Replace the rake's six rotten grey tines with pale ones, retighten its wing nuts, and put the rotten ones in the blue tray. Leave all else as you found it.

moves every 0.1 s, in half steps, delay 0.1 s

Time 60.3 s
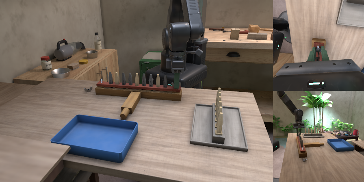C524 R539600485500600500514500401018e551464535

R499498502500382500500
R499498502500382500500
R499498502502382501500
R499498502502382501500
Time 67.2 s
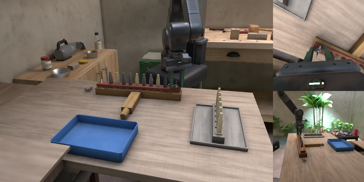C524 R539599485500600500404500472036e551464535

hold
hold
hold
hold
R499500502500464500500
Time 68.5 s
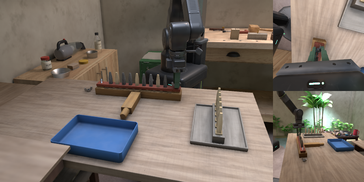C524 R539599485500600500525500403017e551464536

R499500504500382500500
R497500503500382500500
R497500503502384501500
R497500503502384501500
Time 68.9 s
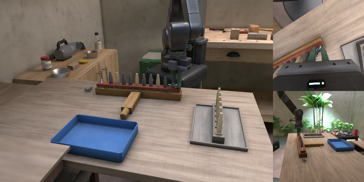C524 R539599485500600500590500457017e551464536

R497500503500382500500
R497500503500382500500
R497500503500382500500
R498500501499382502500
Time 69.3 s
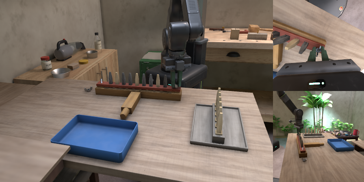C524 R539599485500600500591500542017e551464536

R498500501499382502500
R498500501500382500500
R498500501500382500500
R498500501499382502500
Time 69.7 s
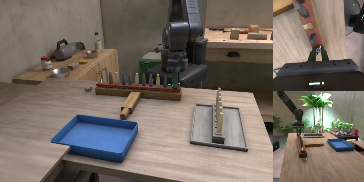C524 R539599485500600500526500597017e551464536

R498500501499382502500
R498500501500382500500
R498500501500382500500
R498500501499382502500
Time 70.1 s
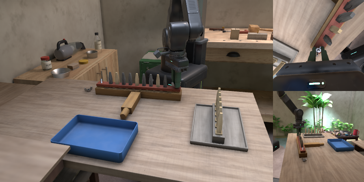C524 R539599485500600500442500582017e551464536

R499500502499384502500
R499500502500396500500
R499500502500416500500
R498500501500450500500
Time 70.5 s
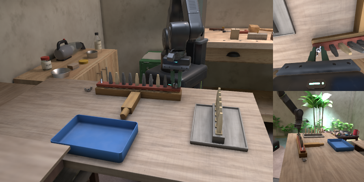C524 R539599485500600500402500520017e551464536

hold
hold
hold
R499500502500500500519
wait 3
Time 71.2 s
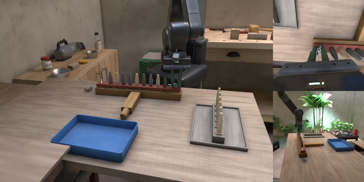C524 R539599485500600500401500511017e551464536

hold
hold
hold
hold
R498480501500518500500
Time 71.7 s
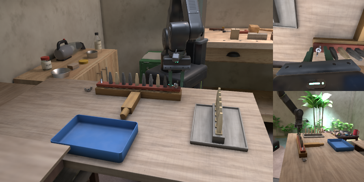C524 R539599485500600500401500512036e551464536

R498464501500540500500
R499464502500568500500
R501476502500594500500
R502488501500606500500
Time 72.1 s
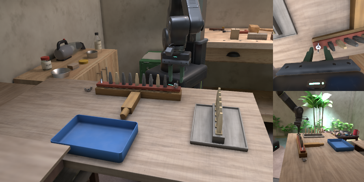C524 R539593485500600500417500556036e550462542

R500496500500608500500
R500500500500608500500
R499500502500608500500
R499500502500608500500
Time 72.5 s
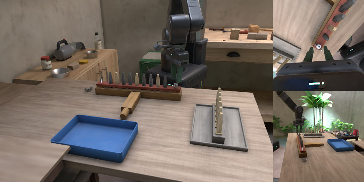C524 R539592485500600500483500599036e550462542

R499500502500608500500
R499500502500606500500
R499498502500606500500
R500498500500608500500
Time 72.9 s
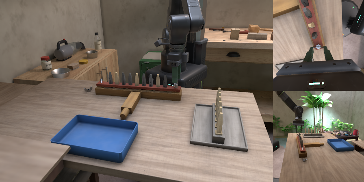C524 R539592485500600500559500581036e550462542

R500500500500608500500
R498500501500608500500
R498500501500608500500
R499498502500608500500
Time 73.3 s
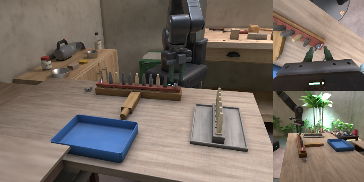C524 R539592485500600500599500513036e550462542

R499500502500608500500
R499506502500608500500
R499516502500604500500
R500528500498580499500
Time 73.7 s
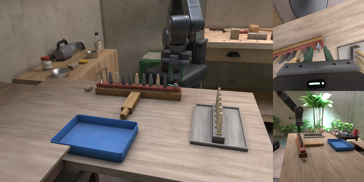C524 R539594485500600500579500438036e550462541

R499536502498552499500
R499526502500526500500
hold
hold
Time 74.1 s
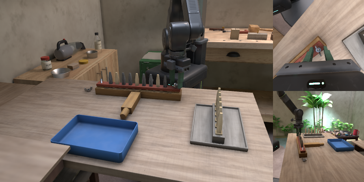C524 R539599485500600500561500421036e551464536

hold
R499498502500500500464
hold
hold
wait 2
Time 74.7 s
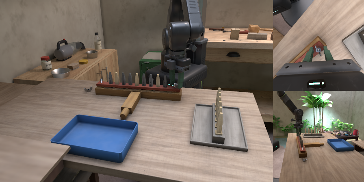C524 R539599485500600500561500421027e551464536

hold
hold
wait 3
R499500502500468500500
R499500502500432500500
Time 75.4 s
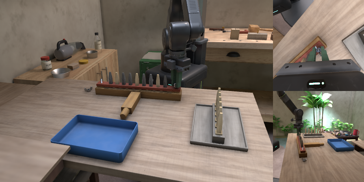C524 R539599485500600500563500422017e551464536

R499500502500408500500
R499500502500396500500
R498500501500390500500
R498500501500388500500
